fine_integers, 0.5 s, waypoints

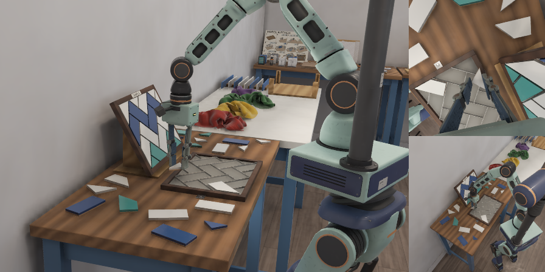R 440 233 69, 0 1 -100, 97 26 0, 30. Base. Camera -536 1175 554, 65 -70 -29, -72 -69 4
43976,23302,6926,-19097,-24828,-68,3044,0,0,0

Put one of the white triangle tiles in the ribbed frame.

46100,19068,5950,-16037,-26937,-103,2477,-3,-27,0
